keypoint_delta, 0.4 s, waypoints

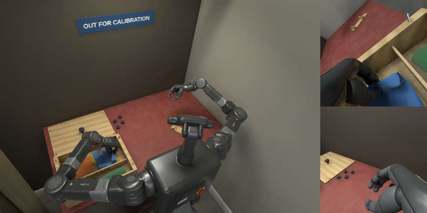R 163 934 1059, -51 76 -40, -70 -9 71, 22, tips 15 28 125, 24 66 125, 6 66 126, -10 41 66, -21 39 60. L -201 1126 725, 0 100 0, -87 0 -50, 1, tips 14 -38 124, 24 -53 126, 6 -55 125, -10 -41 60, -22 -41 53. Base. Camera 2026, 6 69 72, 100 -9 0

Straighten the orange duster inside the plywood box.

R500500500497500503503500497t500500499i500500500m500500499r500500499l501500499 L500500500485500491515500509t501508500i499489499m500491500r500500504l501502505 B500500500
